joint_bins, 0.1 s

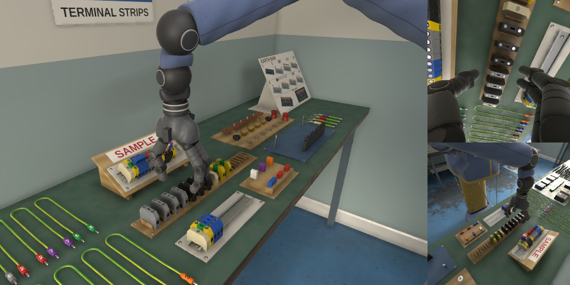R joints 117 30 -120 114 -67 15 -26, 698 -120 75, 0 0 -100, -96 -29 0, 80, tips 0 -52 177, 15 50 178, -15 51 179. Torso joints 573. Camera 203 308 473, 60 -68 -41, -75 -66 1

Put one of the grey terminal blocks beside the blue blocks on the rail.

125 127 127 128 129 125 128 134 128 128 128 128 128 128 128 128 128 128
